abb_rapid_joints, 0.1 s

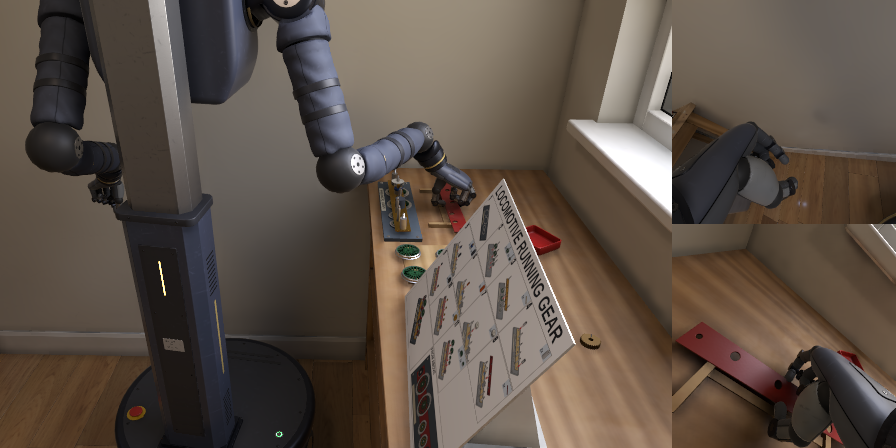R joints -23 18 31 100 -6 -69 62, 275 -575 765, 0 0 -100, 16 -99 0, 18, tips 17 24 107, 18 68 108, 6 45 63, -10 41 57, -22 41 51. L joints -46 -8 11 114 -27 -39 50, 204 317 706, 0 0 -100, -70 -72 0, 10, tips 15 -29 124, 15 -64 126, 6 -44 74, -10 -40 66, -22 -39 59. Torso joints 780. Base. Camera -1017 -492 1418, 86 14 -49, 17 -99 1
T_ROB_R: MoveAbsJ [-22.6,17.7,30.8,100.4,-6.0,-68.9,62.1], vmax, fine, tool0;
T_ROB_R: g_MoveTo 18.0;
T_ROB_R: Set_thumb [16.9,23.7,106.7];
T_ROB_R: Set_index [17.7,68.3,107.7];
T_ROB_R: Set_middle [6.1,45.0,62.7];
T_ROB_R: Set_ring [-10.2,41.2,56.6];
T_ROB_R: Set_little [-21.7,41.5,51.2];
T_ROB_L: MoveAbsJ [-45.6,-8.0,11.1,114.0,-26.9,-39.1,49.8], vmax, fine, tool0;
T_ROB_L: g_MoveTo 10.0;
T_ROB_L: Set_thumb [14.8,-29.0,124.1];
T_ROB_L: Set_index [15.0,-64.2,125.6];
T_ROB_L: Set_middle [6.0,-43.7,74.5];
T_ROB_L: Set_ring [-10.0,-40.3,66.0];
T_ROB_L: Set_little [-21.6,-38.8,59.5];
Set_torso [779.6];
Set_base [0.0,0.0,0.0];

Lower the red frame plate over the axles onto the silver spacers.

T_ROB_R: MoveAbsJ [-22.9,17.9,31.3,102.0,-5.6,-70.2,61.7], vmax, fine, tool0;
T_ROB_R: g_MoveTo 2.9;
T_ROB_R: Set_thumb [17.5,31.4,104.0];
T_ROB_R: Set_index [19.1,58.8,104.0];
T_ROB_R: Set_middle [6.1,45.0,62.6];
T_ROB_R: Set_ring [-10.1,43.1,55.7];
T_ROB_R: Set_little [-21.0,40.7,51.7];
T_ROB_L: MoveAbsJ [-45.6,-7.9,11.1,113.9,-26.8,-39.1,49.8], vmax, fine, tool0;
T_ROB_L: Set_thumb [14.8,-28.5,124.2];
T_ROB_L: Set_index [15.2,-63.9,124.7];
T_ROB_L: Set_middle [5.9,-43.7,73.7];
T_ROB_L: Set_ring [-10.0,-40.3,66.1];
T_ROB_L: Set_little [-21.3,-39.1,59.0];
